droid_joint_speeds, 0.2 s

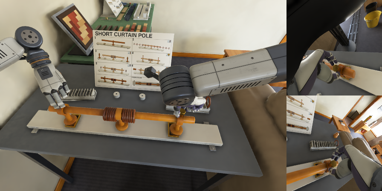R joints 109 24 -108 124 74 -100 138, 451 -100 154, 0 0 -100, 75 -66 0, 30, tips 15 24 124, 24 69 125, 7 69 125, -10 40 65, -21 39 59. L joints 79 64 -74 87 120 -110 -109, 450 367 154, 0 0 -100, 74 67 0, 30, tips 15 -24 124, 24 -69 125, 7 -69 125, -10 -41 65, -22 -39 59. Torso joints 626. Base. Camera 130 8 558, 69 7 -72, 10 -100 0

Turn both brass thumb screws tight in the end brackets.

[0.12, 0.74, -0.16, 0.58, -0.90, 1.12, -1.85, 0.68, 0.000, 0.000, 0.000, 0.000, 0.000, 0.000, 0.000, 0.000, 0.000, 0.000, 0.000, 0.007, 0.000, 0.000, 0.000, -0.19, 0.59, 0.14, 0.40, 0.22, 1.16, 1.50, 0.69, 0.000, 0.000, 0.000, 0.000, 0.000, 0.000, 0.000, 0.000, 0.000, 0.000, 0.000, 0.000, 0.000, 0.000, 0.000, 0.003, 0.000, 0.000, 0.00]
